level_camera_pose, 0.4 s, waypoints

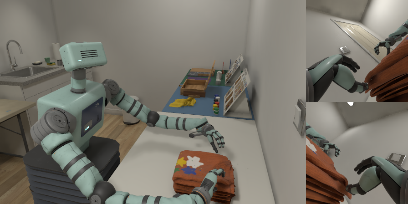R 221 577 688, 58 57 58, 41 -82 40, 42, tips 13 12 104, 18 66 105, 4 67 105. L 283 576 911, 21 57 -80, -14 82 55, 42, tips 13 -11 105, 17 -66 106, 3 -67 106. Base. Camera 690, -1 35 94, 100 3 0
R555644422558557558541418540042t500500500i500500500m500500500 L571644478521557420486582555042t500500500i500500500m500500500 B500500500

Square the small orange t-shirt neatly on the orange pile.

R550636419549583527574444536042i499501500 L568636483528583452455556570043
